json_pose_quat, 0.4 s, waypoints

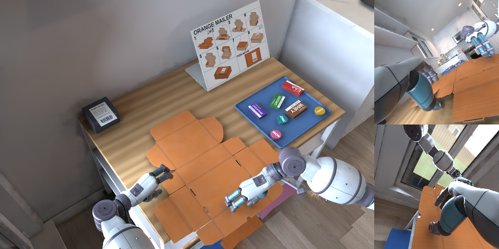R 569 -4 826, 8 27 -96, 27 92 28, 55, tips 22 20 153, 30 95 155, 6 95 154. L 805 186 847, 13 -69 -71, -13 70 -70, 55, tips 22 -20 153, 30 -96 155, 6 -96 154. Base. Camera 275 486 1996, 48 -37 -79, -60 -80 1
{"right": {"position": [0.569, -0.004, 0.826], "rotation": [0.022, 0.142, 0.980, 0.139], "gripper": 0.055, "thumb": [0.022, 0.020, 0.153], "index": [0.030, 0.095, 0.155], "middle": [0.006, 0.095, 0.154]}, "left": {"position": [0.805, 0.186, 0.847], "rotation": [0.036, -0.083, 0.921, -0.378], "gripper": 0.055, "thumb": [0.022, -0.020, 0.153], "index": [0.030, -0.096, 0.155], "middle": [0.006, -0.096, 0.154]}, "base": [0.000, 0.000, 0.000]}

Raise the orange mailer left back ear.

{"right": {"position": [0.569, -0.004, 0.818], "rotation": [0.022, 0.141, 0.980, 0.139], "thumb": [0.021, 0.020, 0.154], "index": [0.030, 0.096, 0.155], "middle": [0.006, 0.096, 0.155]}, "left": {"position": [0.804, 0.164, 0.846], "gripper": 0.056, "index": [0.030, -0.095, 0.155]}}
